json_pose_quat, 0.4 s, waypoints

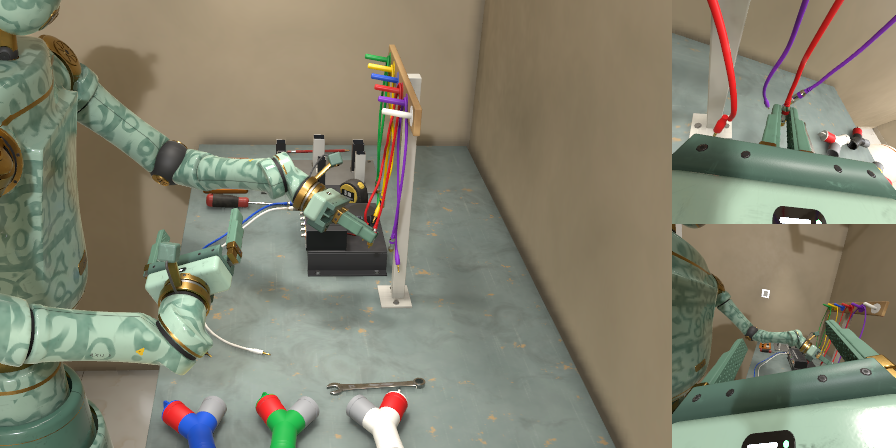R 389 -257 1136, 7 96 26, 91 -17 39, 110. L 674 46 964, 82 -43 -38, -32 -89 32, 10. Base. Camera 506 -1424 1759, 6 88 -46, 100 -5 3
{"right": {"position": [0.389, -0.257, 1.136], "rotation": [0.411, -0.351, -0.497, -0.678], "gripper": 0.110}, "left": {"position": [0.674, 0.046, 0.964], "rotation": [0.225, 0.827, -0.055, 0.512], "gripper": 0.010}, "base": [0.000, 0.000, 0.000]}

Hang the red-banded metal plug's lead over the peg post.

{"left": {"position": [0.674, 0.047, 0.963], "rotation": [0.225, 0.828, -0.056, 0.510], "gripper": 0.000}}
